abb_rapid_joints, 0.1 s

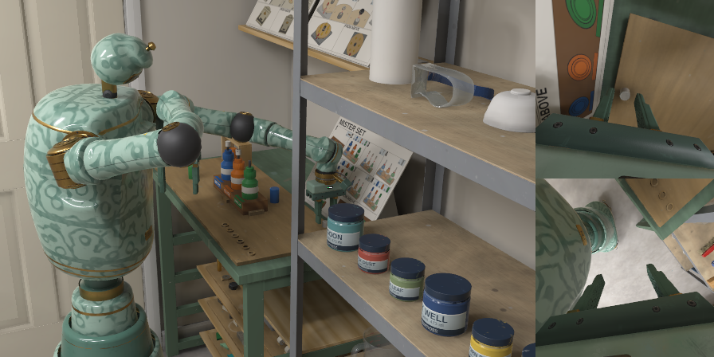R joints 114 24 -83 136 146 -109 57, 267 -71 233, 1 -2 -100, 100 2 1, 74. L joints 83 25 -80 53 109 -102 2, 623 239 40, 0 0 -100, -84 -54 0, 36. Torso joints 321. Base. Camera 742 -1672 873, -14 93 -35, 99 15 0
T_ROB_R: MoveAbsJ [114.4,24.0,-82.8,136.2,145.8,-109.4,56.7], vmax, fine, tool0;
T_ROB_R: g_MoveTo 74.2;
T_ROB_L: MoveAbsJ [83.2,24.9,-80.5,53.0,109.1,-102.0,1.9], vmax, fine, tool0;
T_ROB_L: g_MoveTo 35.9;
Set_torso [320.7];
Set_base [0.0,0.0,0.0];

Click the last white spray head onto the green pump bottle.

T_ROB_L: MoveAbsJ [82.4,24.6,-80.4,52.4,108.1,-101.0,1.2], vmax, fine, tool0;
